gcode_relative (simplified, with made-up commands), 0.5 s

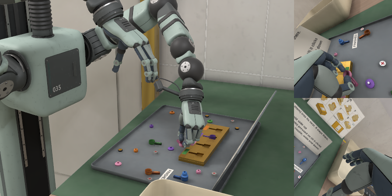R 529 -189 278, 0 0 -100, 100 0 0, 81, tips 13 -10 103, 18 89 104, 3 90 105, -11 90 102. L 555 -10 32, -16 -11 -98, -72 69 4, 5, tips 15 -26 91, 15 -50 92, 6 -37 56, -8 -35 50. Base. Camera 1019 -879 549, -52 78 -36, 84 55 -1

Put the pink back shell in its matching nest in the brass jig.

T2 G91 G1 X21.8 Y27.1 Z-0.5 A-1.2 B2.1 C20.5 S0.0
